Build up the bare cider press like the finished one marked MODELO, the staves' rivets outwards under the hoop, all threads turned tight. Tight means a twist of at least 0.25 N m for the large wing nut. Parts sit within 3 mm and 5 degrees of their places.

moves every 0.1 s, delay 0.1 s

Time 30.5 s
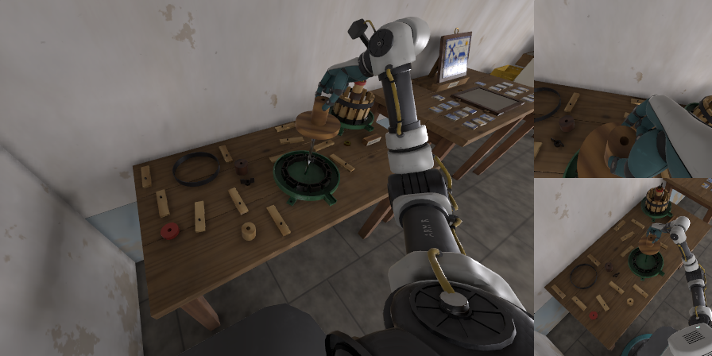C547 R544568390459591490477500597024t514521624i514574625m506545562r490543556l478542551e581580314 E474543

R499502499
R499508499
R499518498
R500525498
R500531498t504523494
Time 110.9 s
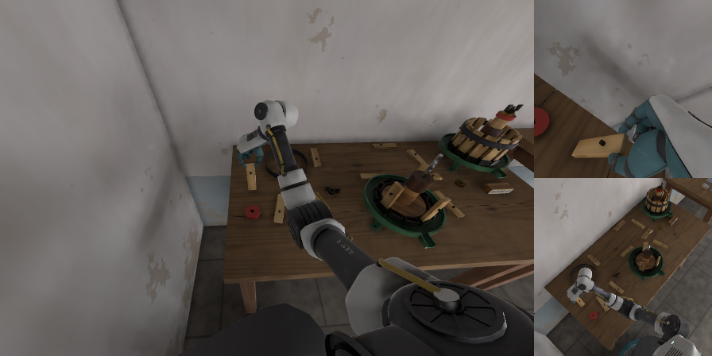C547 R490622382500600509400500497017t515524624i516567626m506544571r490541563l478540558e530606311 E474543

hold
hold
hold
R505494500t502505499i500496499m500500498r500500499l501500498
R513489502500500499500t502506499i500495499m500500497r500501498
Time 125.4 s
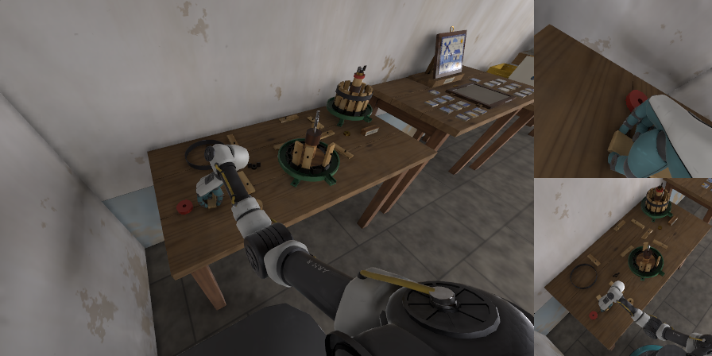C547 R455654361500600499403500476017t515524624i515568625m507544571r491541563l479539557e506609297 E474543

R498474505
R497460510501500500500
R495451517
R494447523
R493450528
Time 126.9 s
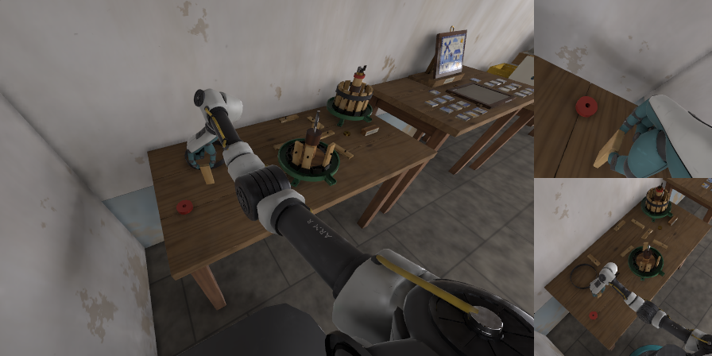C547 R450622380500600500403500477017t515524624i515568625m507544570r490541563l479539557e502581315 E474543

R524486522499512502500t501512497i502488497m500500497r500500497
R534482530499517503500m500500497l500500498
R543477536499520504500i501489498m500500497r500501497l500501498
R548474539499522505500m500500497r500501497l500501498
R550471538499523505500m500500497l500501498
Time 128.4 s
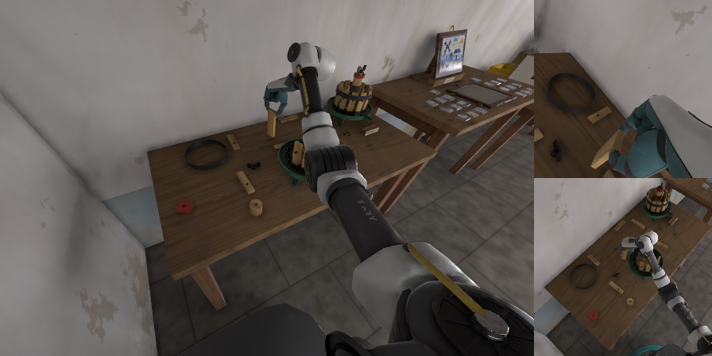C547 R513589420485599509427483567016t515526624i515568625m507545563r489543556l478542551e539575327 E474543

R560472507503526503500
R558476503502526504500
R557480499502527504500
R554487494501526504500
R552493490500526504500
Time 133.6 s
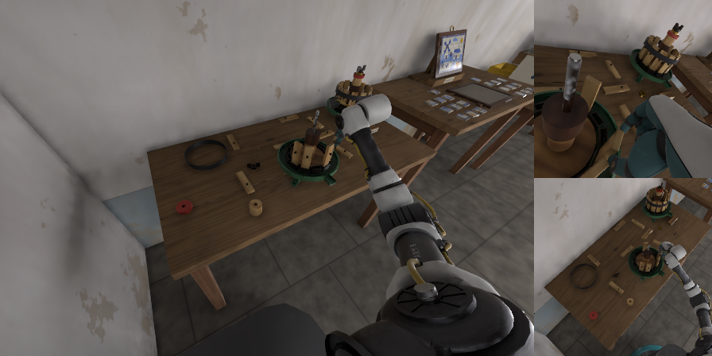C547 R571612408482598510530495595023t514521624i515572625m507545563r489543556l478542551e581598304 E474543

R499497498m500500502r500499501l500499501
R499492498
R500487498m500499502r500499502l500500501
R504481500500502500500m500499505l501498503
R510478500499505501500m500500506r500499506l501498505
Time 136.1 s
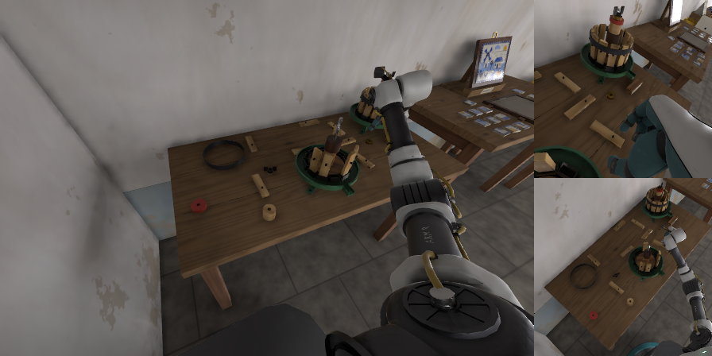C547 R604599411477595521576505565023t514521624i515573625m507544574r490540566l478539559e585585308 E474543

B525483576
B526483580
B525484579
B525484578
B523484574
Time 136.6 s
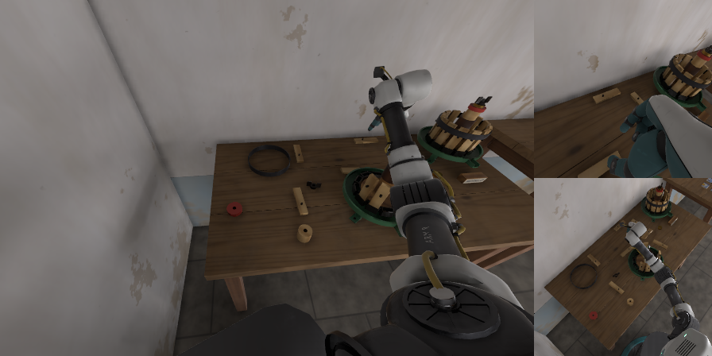C547 R603599411477595521576505565023t514521624i515573625m507544574r490540566l478539559e583585311 E474543

B521486565
B518488557
B514490544
B509493531
B505496517
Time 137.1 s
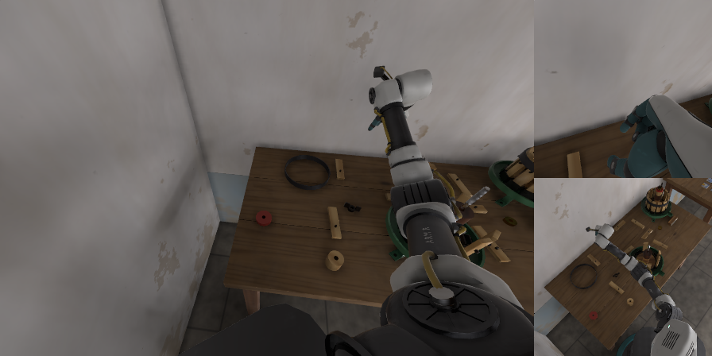C547 R604599410477595520576505565023t514521624i515573625m507544574r490540566l478539559e584585309 E474543

R500497496
hold
hold
hold
hold
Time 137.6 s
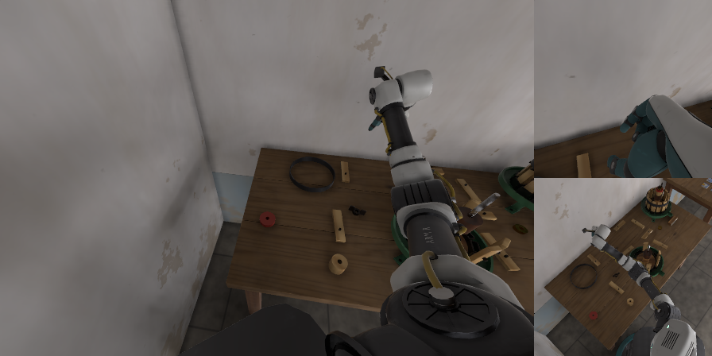C547 R604599411477595521576504565023t514521624i515573625m507544574r490540566l478539559e584585311 E474543

hold
hold
hold
R496506496499505501500t500496500i500505500
R492516494498512501500
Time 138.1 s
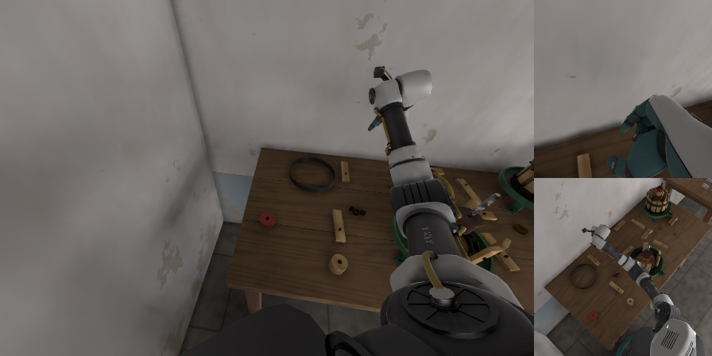C547 R604599411477595521577505564024t514520624i515574625m507544574r490540566l478539559e584585311 E474543

R485533490496522502500
R481544486495530501500
R478554482495535500500
R478555478497538498500
R479554474498538496500
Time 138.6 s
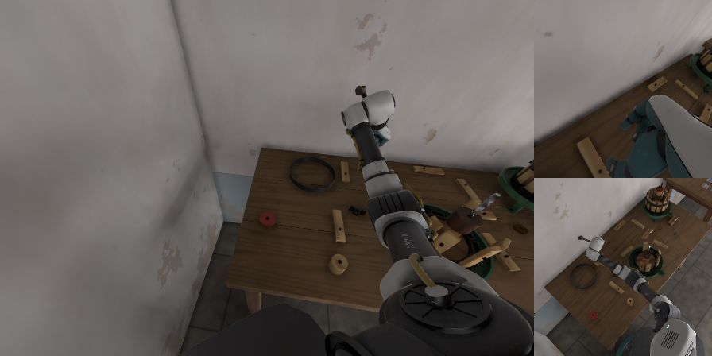C547 R597618406484596523596509527029t514517624i515578625m507544574r490540566l478539559e575594311 E474543

R480549472500535494500
R484538476500527493500
R489526481500520494500
R495511490
R498503495500504499500
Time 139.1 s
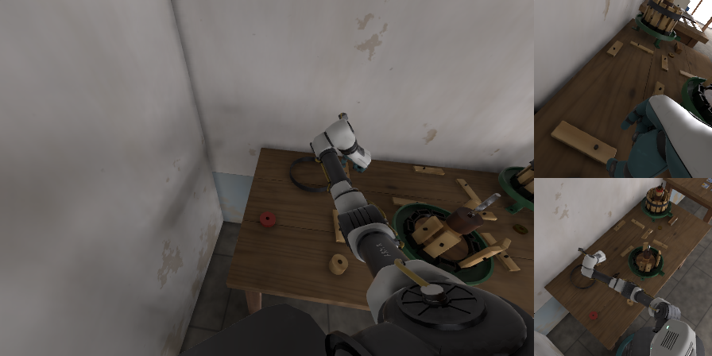C547 R590638396505597525598500480029t514517624i515578625m507544574r490540566l478539559e560606308 E474543

hold
hold
hold
R499505499t500501500i500499500
R499513499
R499523499t501500500
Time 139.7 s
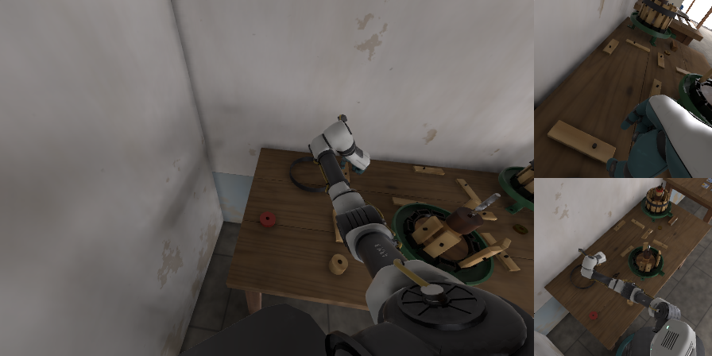C547 R590640396505597525598500480029t514517624i515577625m507544574r490540566l478539559e559607308 E474543

R500528499
R500529498
R500525498
R499516498
R499509498
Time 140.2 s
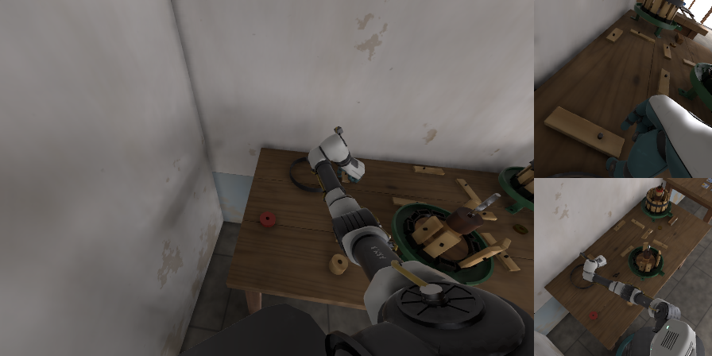C547 R590652396505597525598500480028t515517624i515577625m507544574r490540566l478539559e557608307 E474543

R499503499
hold
hold
hold
Rt500505500i500495500
hold
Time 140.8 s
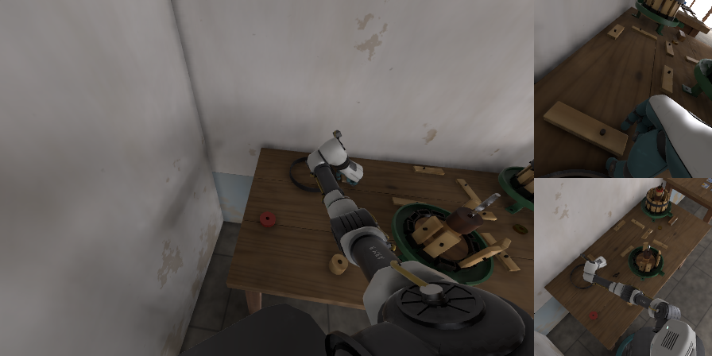C547 R590654396505597525598500480028t515517624i515577625m507544574r490540566l478539559e556609307 E474543

Ri500495500
Rt499504500i500494500
hold
Rt500504500i500494500
Rt500504500i500494500
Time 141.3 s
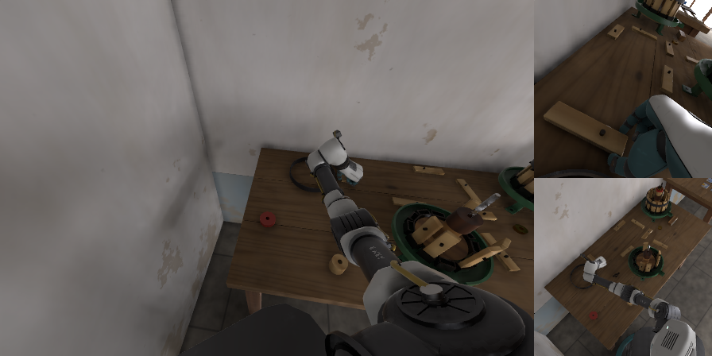C547 R590654396505597525598500480019t515523624i515569626m507544574r490540566l478539559e556609307 E474543

Rt500501500i500498500
Rt500502500i501496499m499500499r500500499l501500499
Rt500503499m500500498r500501498l501500498
Rt500505499i500495499r500500497
Ri500495499m500500498r500501498
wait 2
R500492499499500500500
R500484499498500500500
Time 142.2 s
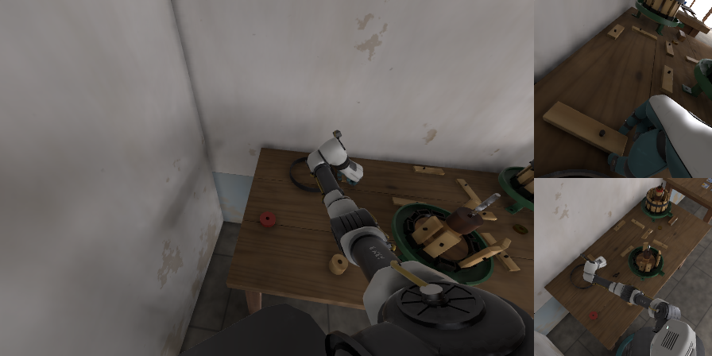C547 R590654396505597525598500480017t515523624i515567626m506544571r490541563l479539557e556608308 E474543

R501470501496500500500r500500499l500500499
R500459503495500501500i500496499
R501450506493501502500
R501448506492501502500
R502449507492501501500
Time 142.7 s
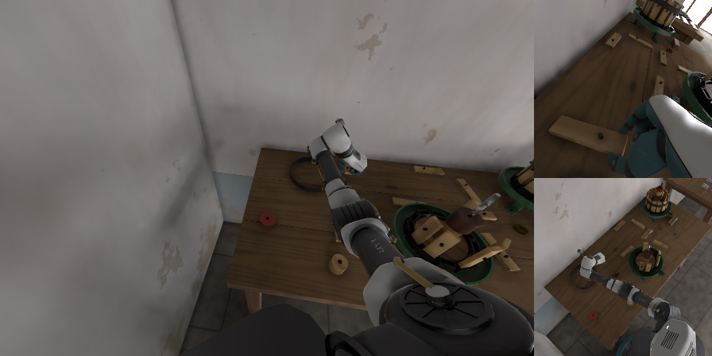C547 R590639397503598517598500479017t515523624i515567626m506544571r490541562l479539556e555599315 E474543

R502454508492500501500
R502464507494500501500
R501476504496500501500
R500488501498500500500
hold
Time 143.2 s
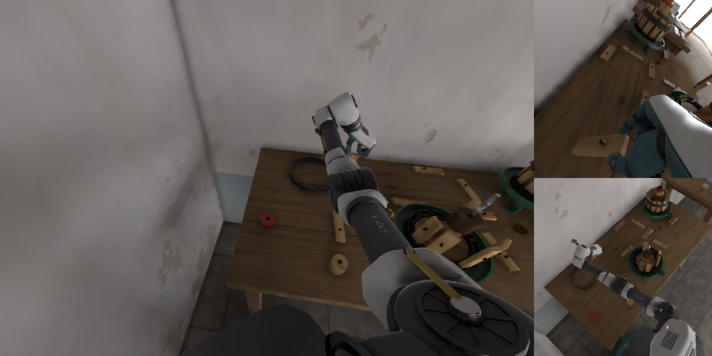C547 R591622400501600507598500479017t515523624i515567626m506544571r490541562l479539556e551585323 E474543

hold
hold
R495492500499495500500t501507499i501494499m500500499
R489484503498490500500m500500498r500500499l500501499
R480472507495481500500i501493499m500500497r500501498
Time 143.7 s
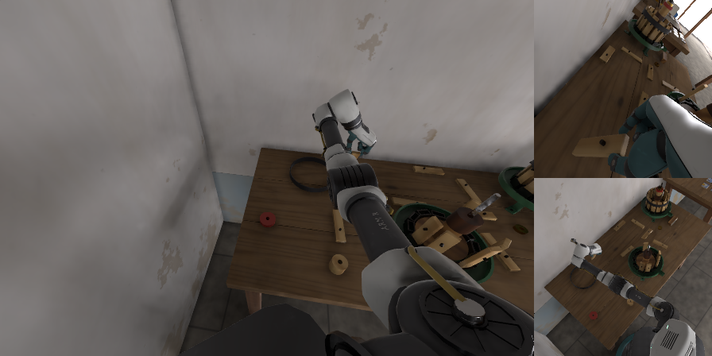C547 R591621401502600506598499482017t515523624i515567626m506544571r490541562l479539556e550585323 E474543

R472463511493473500500l500501498
R466456512492467499500m500500498
R462454511492464498500
R462457509493465497500
R463462507493468496500
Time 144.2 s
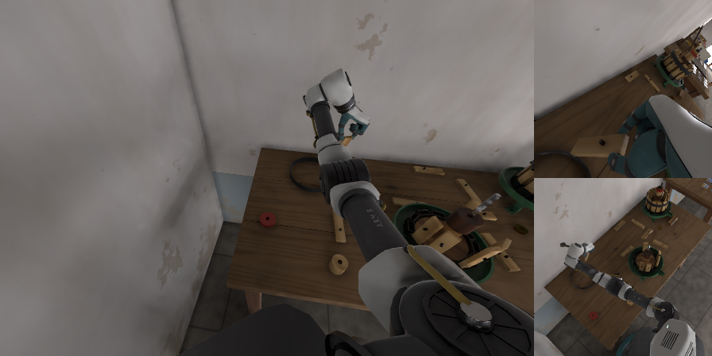C547 R577604406503600495596499529017t515523625i515566626m507544567r490542561l478540554e544582325 E474543

R470472505495475496500
R478481502497482497500
R490490500499491499500
hold
hold
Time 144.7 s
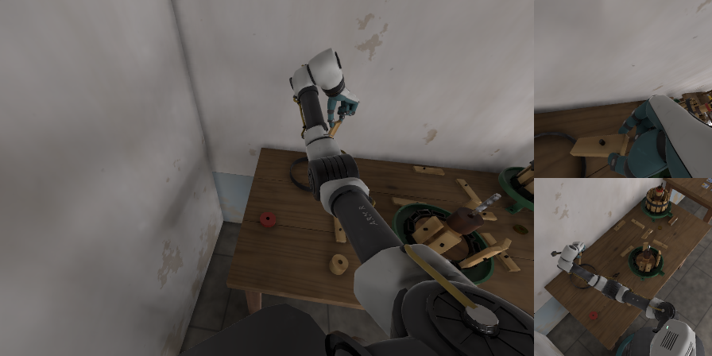C547 R566594409510599491582497558017t515523625i515566626m507544567r490542561l478540554e540581326 E474543

hold
hold
R499498498 B498502496
B493507485
B486514469
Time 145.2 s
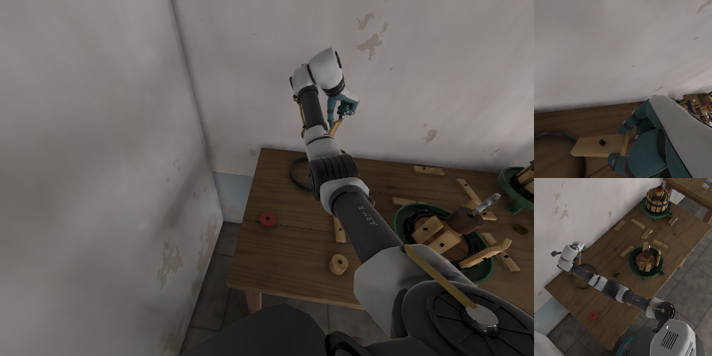C547 R566594408510599490582498558017t515523625i515566626m507544567r490542561l478540554e540581324 E474543

B479521453
B473527440
B469531431
B467533426
B468532428
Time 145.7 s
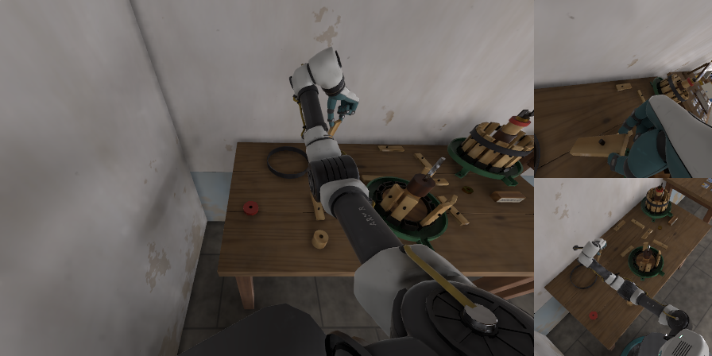C547 R566594408510599491582497558017t515523625i515566626m507544567r490542561l478540554e541581322 E474543

B471530433
B475526442
B480520455
B487513470
B494506486
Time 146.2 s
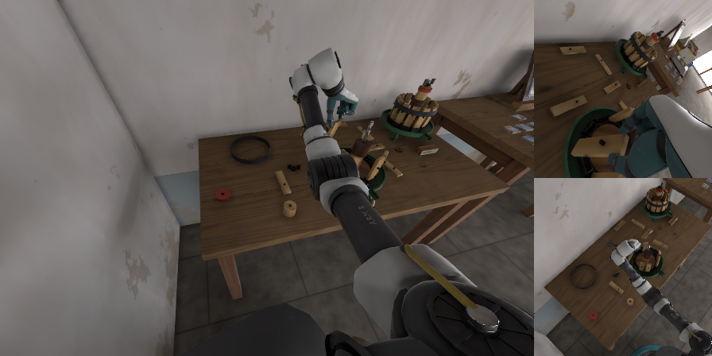C546 R566594409509599491582497558017t515523625i515566626m507544567r490542561l478540554e540581327 E474543

hold
hold
hold
hold
hold
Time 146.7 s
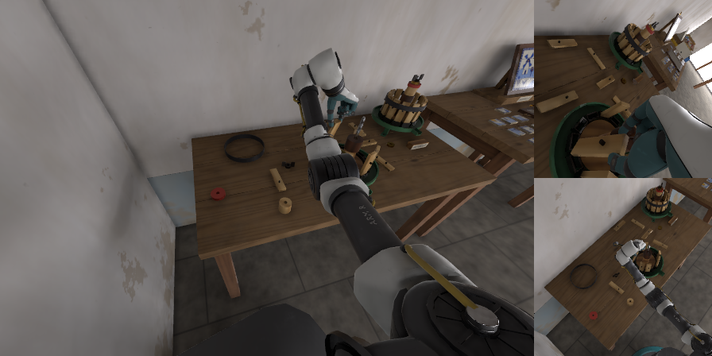C547 R566595409510599490582498558017t515523625i515566626m507544567r490542561l478540554e540580325 E474543

hold
hold
hold
hold
hold
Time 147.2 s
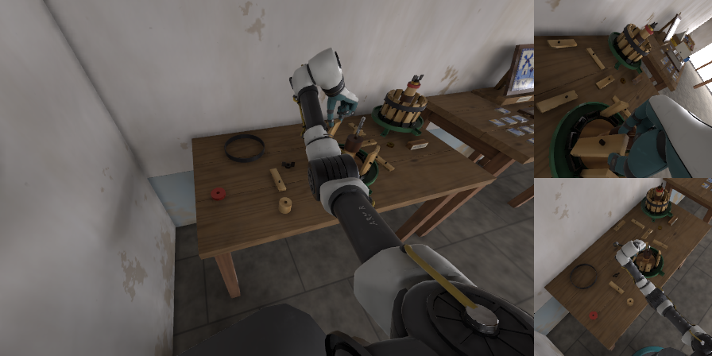C547 R566594409510599491582498558017t515523625i515566626m507544567r490542561l478540554e540581326 E474543

hold
R500500502498494498500
R500503506496487496500
R500507512493478493500
R499510515491473491500
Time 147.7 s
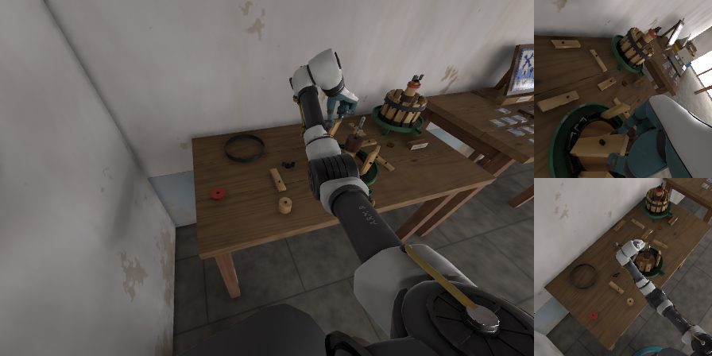C547 R567595410514598488575497566017t515523625i515566626m507544567r490542561l478540554e540580326 E474543

R500511515491473491500t499508499i501493498r500500499
R500511511493478492500t499509498i501491497m500500499r500500498l501500499
R500508506497487495500t500510498i501490497m500500498l500501498
R499506501t501507499i501493499
Ri501494499l501500500
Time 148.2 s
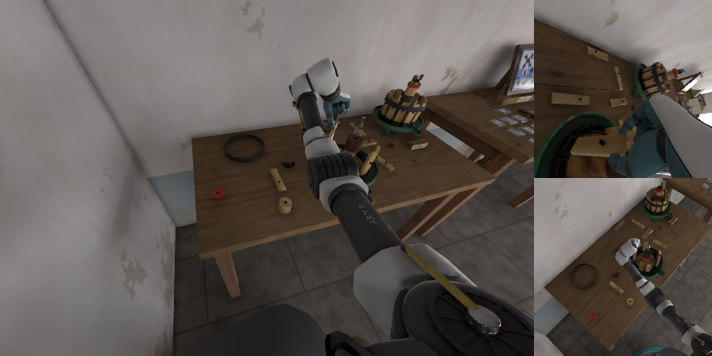C547 R567601416530594485548499588017t514524625i515566625m507544566r490542559l478541553e539580326 E474543

Rm500500501l501499501
R500498498i501493498
hold
hold
hold
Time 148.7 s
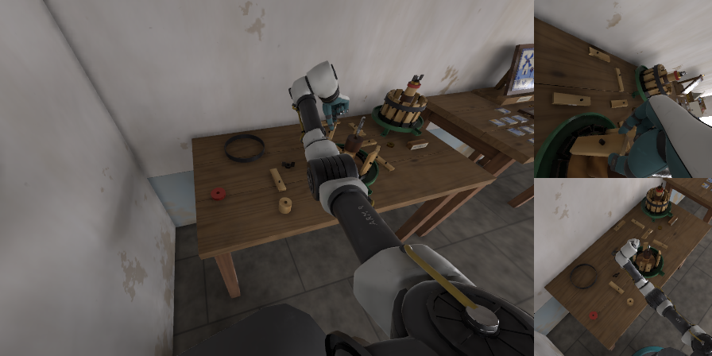C547 R567601416530594485548498588017t515523625i515566626m507544566r490542559l479540553e539581326 E474543

R500500498499501500500
R500502498498502499500
R500505498498502499500
R500507498499502499500
R500508498
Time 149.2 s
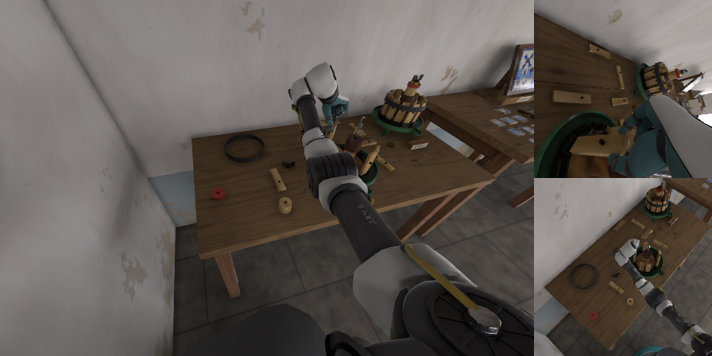C547 R568603416531594483550500587017t515523625i515566626m507544566r490542559l479540553e538579326 E474543

R500508498
R500506498
R500505498
hold
hold
